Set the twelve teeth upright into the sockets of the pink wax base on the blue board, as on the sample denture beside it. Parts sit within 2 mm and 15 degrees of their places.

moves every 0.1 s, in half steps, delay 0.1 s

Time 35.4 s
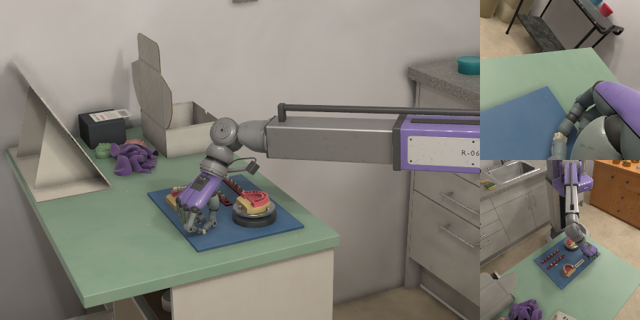C522 R474702648500600500435500424000t518536603i519557603m506535581r492530574l482532566e514651662

R503498499498486499500
R502498501500492500500
hold
hold
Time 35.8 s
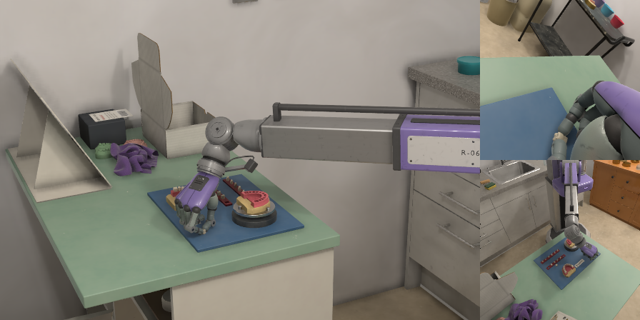C522 R474702648500600500442500419000t518536603i519557603m506535581r492530574l482532566e511651664

hold
R500496500t501500500
Rt499500500i500500499r500500499
Rt500499500i500501500r500500499
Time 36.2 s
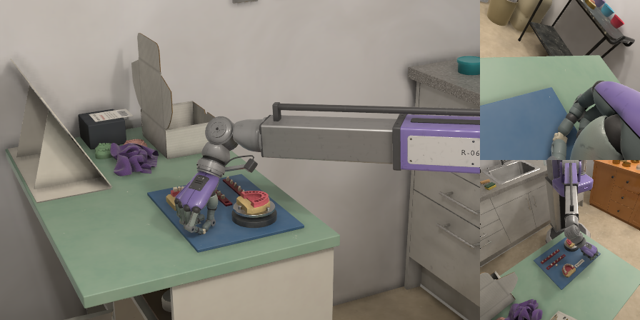C522 R474702648500600500442500419000t518536604i519557603m506535581r492530574l482532566e511651664

Rr500500501
Rt500498500i500501501r500500501
Rt500498500i500502500r499500500
Rt500495500i499505501r500500499
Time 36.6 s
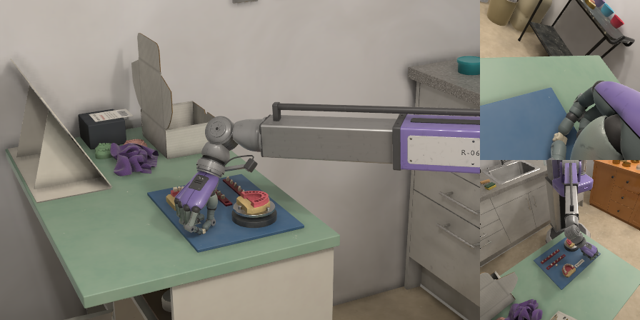C522 R474702648500600500442500419000t518535604i519559603m506535581r492530575l482532566e511650664

Rt500495500i499507501m500501503r500500501l500500502
Rr500501502
Rm500501503r500501503l500501502
Rm500501503l500501502
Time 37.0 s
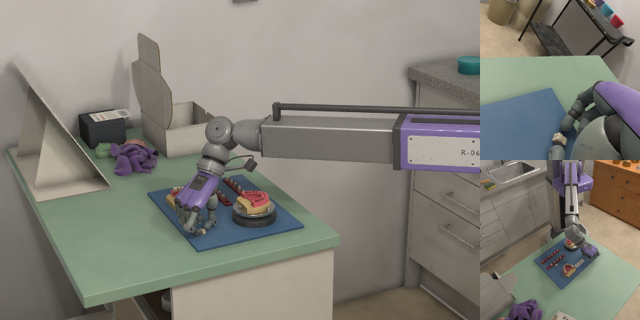C522 R474702648500600500442500419006t518529604i518566604m506536584r492531577l482532568e511650664

R503494499l500501502
R503488499l500500502
R502482501i499501501
R502480501
R502482501
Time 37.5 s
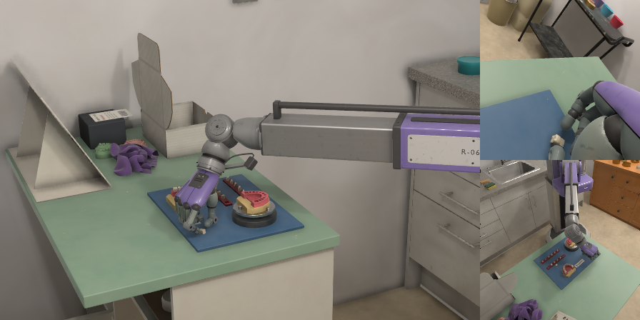C522 R474700648500600500442500419007t518529604i518566605m507536586r492532578l482532570e511648664

R502482501
R502486501
hold
R503496499
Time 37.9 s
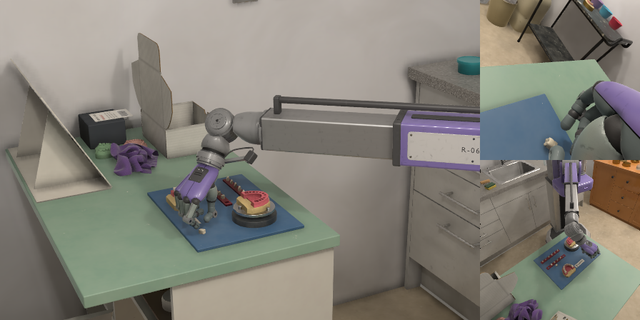C522 R474697648500600500442500419007t518529604i518567605m507536586r492532578l482532570e511646664

hold
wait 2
R502498501500504500500i500499500
R502496501500508500500
R502496501500514500500
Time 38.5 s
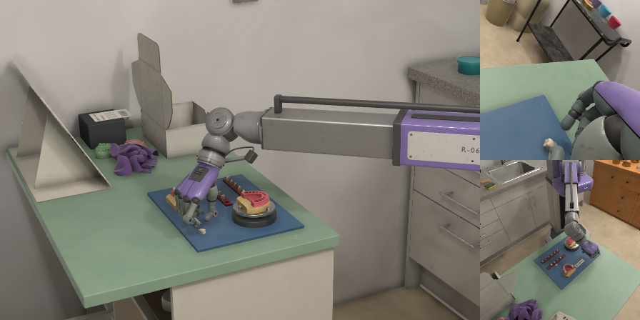C522 R474697648500600500440500420007t518529604i518566605m507536586r492532578l482532570e512646664

R502496501498518499500
R502496501498524499500
R502496501498530499500
R503496499500534500500
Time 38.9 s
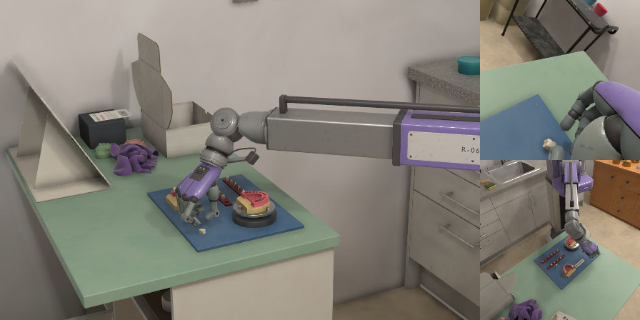C522 R474696648501600499429500429007t518529604i518566605m507536586r492532578l482532570e514646663

R503498499500538500500
R503498499500538500500
R503498499498538499500
R502496501498540499500
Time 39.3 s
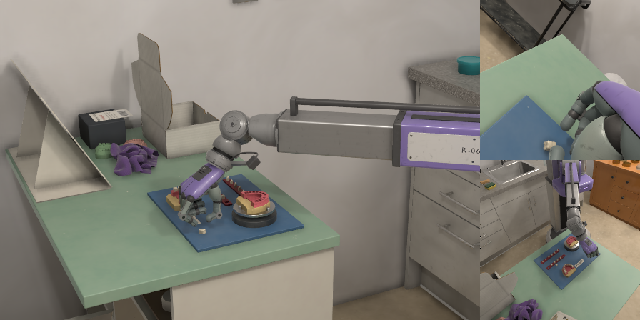C522 R474696648501600498413500450007t518529604i518566605m507536586r492532578l482532570e520646658

R502496501498540499500
R503496499500540500500
R503498499500538500500
R503498499500538500500
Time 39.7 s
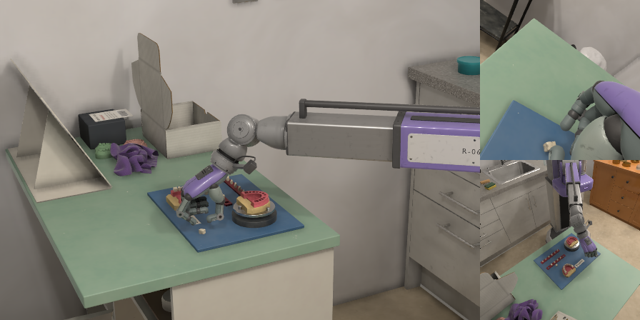C522 R475696647501600497403500477007t518529604i518566605m507536586r492532578l482532570e524645653

R502498501498540499500
R503498499497540501500
R503498499499538502500
R503498499500538500500
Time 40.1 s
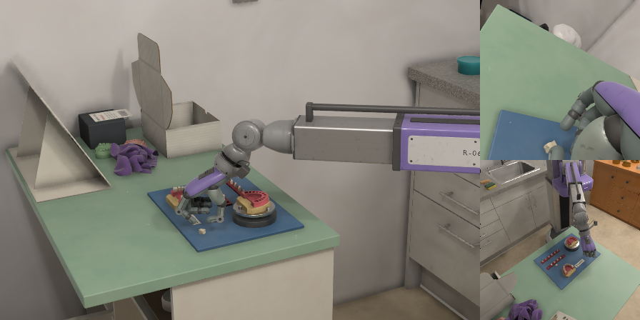C522 R475696647499600495400500508007t518529604i518566605m507536586r492532578l482532570e527645645

R502498501500540500500
R503498499498540499500
R503498499497540501500
R503498499499540502500
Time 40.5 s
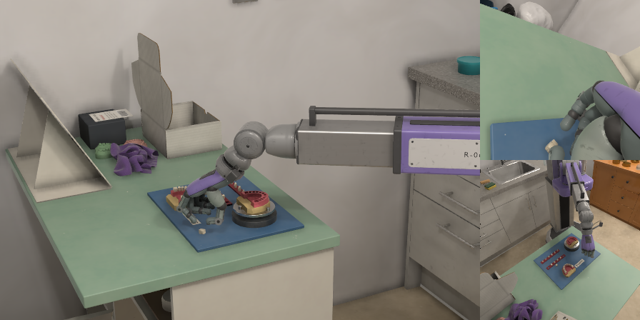C522 R475696647498600494407500536007t518529604i518566605m507536586r492532578l482532570e528645638

R503498499499540502500
R503498499500538500500
R503498499498538499500
R503498499497540501500
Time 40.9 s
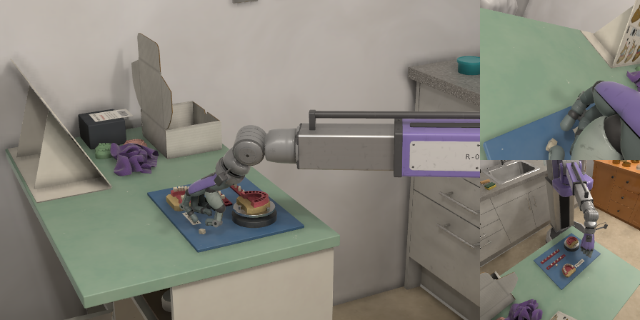C522 R475696647496600494420500560007t518529604i518566605m507536586r492532578l482532570e526645632

R503498499499540502500
R503498499499540502500
R501498498500540500500
R503498499500540500500
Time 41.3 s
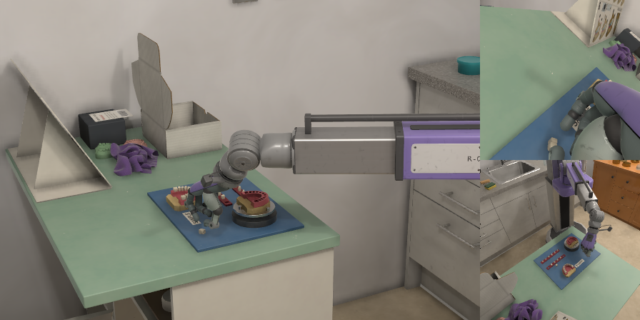C522 R475696647493600495438500578007t518529604i518566605m507536586r492532578l482532570e524645627

R501498498499538502500
R503498499499538502500
R503498499499540502500
R503498499500540500500
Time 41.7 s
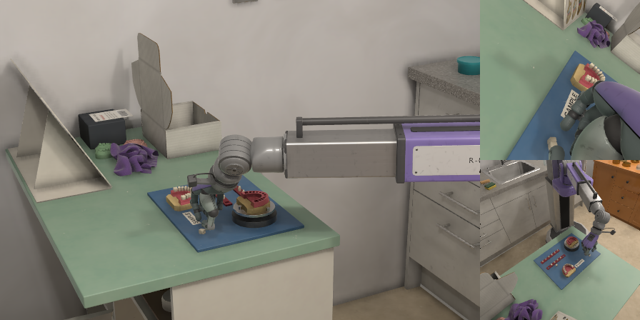C522 R475696646490599497465500594007t518529604i518566605m507536586r492532578l482532570e518646621

R501498498500538500500
R501498498499538502500
R501498498499540502500
R501498498499540502500
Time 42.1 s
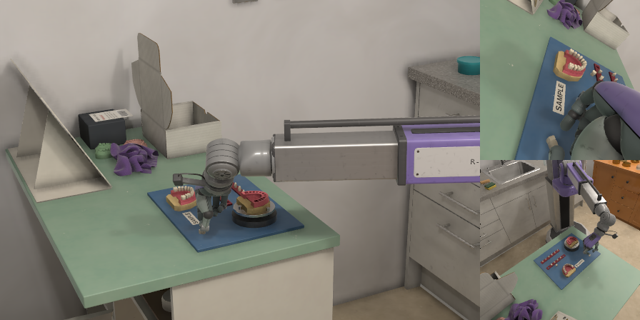C522 R475696646489599499492500600007t518529604i518566605m507536586r492532578l482532570e512646618

R501498498500540500500
R503498499500538500500
R500498500500538500500
R500498500501538503500
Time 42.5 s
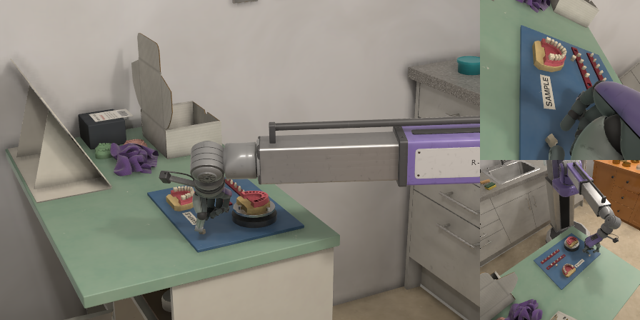C522 R475696646488599502517500599007t518529604i518566605m507536586r492532578l482532570e506646616

R501498498501538503500
R503500499500536500500
R502500501500532500500
R502498501500526500500
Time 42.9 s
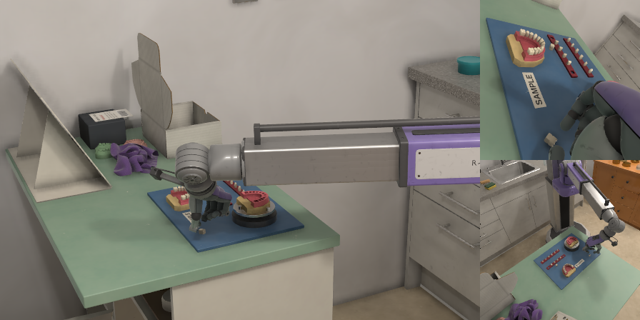C522 R475696645488599506545500590007t518529604i518566605m507536586r492532578l482532570e497646615

R500498500500520500500
R500500500500516500500
R502504501500510500500
hold
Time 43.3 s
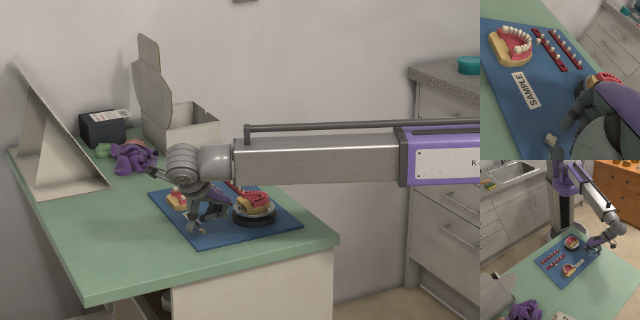C522 R475696645489599508554500584007t518529604i518566605m507536586r492532578l482532570e494646615

R502500501
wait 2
R505502504
R506506506
R507508509
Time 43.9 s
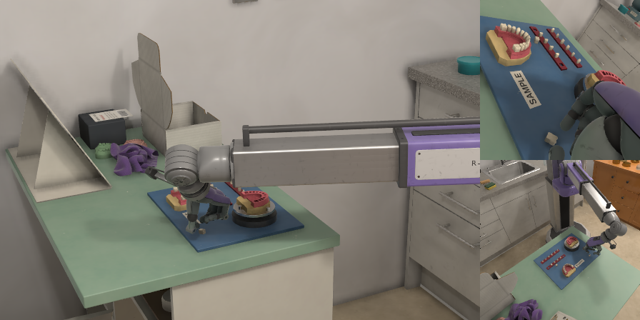C522 R475697646489599508555500584007t518529604i518566605m507536586r492532578l482532570e494648616

R508510507
R507512505
R503514503
R501512503
